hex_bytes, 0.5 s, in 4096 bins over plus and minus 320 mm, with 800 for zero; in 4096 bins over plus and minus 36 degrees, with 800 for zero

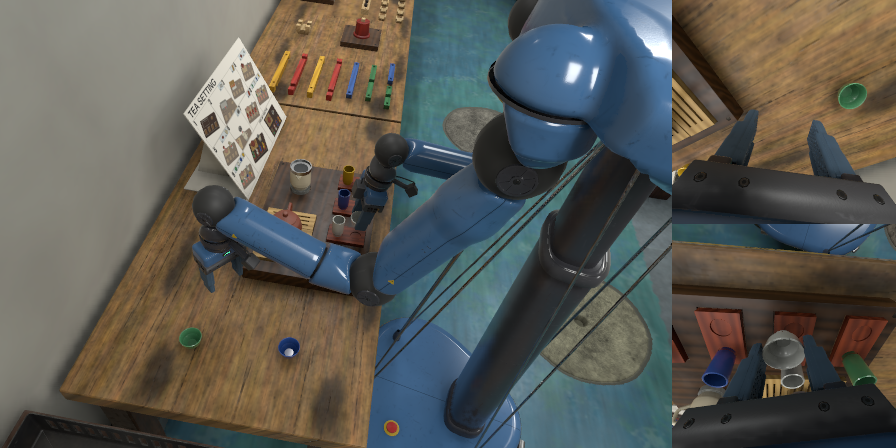R 127 884 849, -21 98 -1, 10 1 -99, 45. L -178 860 630, -2 100 3, -74 1 -68, 60. Base. Camera 985, 6 73 68, 100 -8 0

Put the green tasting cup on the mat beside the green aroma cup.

7E58468347FA80A7F6946893A808DE7F88726465C4800800800
